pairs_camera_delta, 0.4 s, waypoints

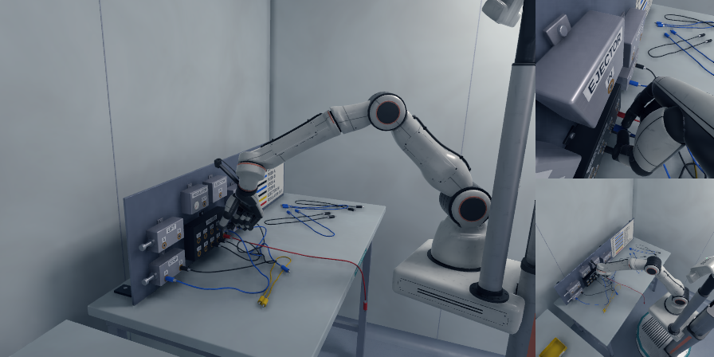R -146 180 1391, -52 84 14, 38 8 92, 0, tips 26 52 155, 26 78 157, 9 64 89, -14 61 79, -32 60 72. Base. Camera 1471, 1 -97 -26

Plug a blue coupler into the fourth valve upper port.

position x=-3 y=-2 z=+0 rotation rx=+0.0 ry=+0.0 rz=+0.1 thumb thumb_x=+3 thumb_y=+18 thumb_z=-9 index index_x=+3 index_y=-17 index_z=-10 middle middle_x=+0 middle_y=+0 middle_z=+0 ring ring_x=+0 ring_y=+0 ring_z=+0 little little_x=+1 little_y=+0 little_z=+0 | base forward=+0 left=+0 turn_left=+0.0
